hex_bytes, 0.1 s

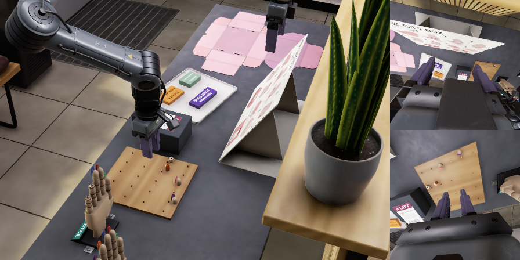R -92 1017 1156, 4 100 -1, -47 1 -88, 27. L 253 786 1385, 0 100 0, -35 0 -94, 94. Base. Camera 1163, 2 63 77, 100 -3 0

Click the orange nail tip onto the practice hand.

81978885980F7EF723B67800800800800800800000800800800
